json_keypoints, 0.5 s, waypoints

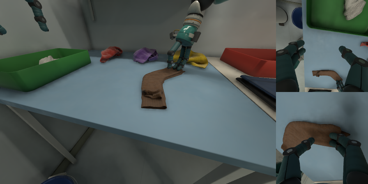R 501 -315 32, -8 31 -95, 22 -92 -32, 38, tips 0 -28 145, 12 27 147, -12 27 147. L 560 151 176, 1 0 -100, 87 -50 1, 90, tips 0 54 145, 12 -53 147, -12 -53 147. Base. Head -20 35. Camera 182 -30 174, 77 -28 -58, -34 -94 0
{"right": {"points": [510.2, -352.1, 146.1, 494.9, -287.8, 41.8, 507.5, -341.2, 23.2], "thumb": [0.0, -28.2, 145.5], "index": [11.5, 26.8, 147.0], "middle": [-11.5, 26.7, 147.1]}, "left": {"points": [558.8, 151.1, 295.9, 607.7, 124.1, 176.3, 512.4, 178.6, 175.4], "thumb": [0.0, 54.1, 145.4], "index": [11.5, -53.0, 146.8], "middle": [-11.5, -52.5, 146.6]}, "base": [0.0, 0.0, 0.000], "head": [-0.349, 0.619]}

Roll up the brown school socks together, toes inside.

{"right": {"points": [510.6, -353.5, 160.6, 497.4, -298.2, 51.1, 510.3, -352.6, 37.2], "thumb": [0.0, -28.4, 145.8], "index": [11.5, 26.8, 147.1], "middle": [-11.5, 26.8, 147.2]}, "left": {"points": [558.9, 151.4, 295.5, 608.0, 124.3, 175.9, 512.4, 179.0, 175.0], "thumb": [0.0, 54.4, 145.4], "index": [11.5, -53.5, 146.7], "middle": [-11.5, -52.9, 146.6]}, "base": [0.2, 0.0, 0.000]}
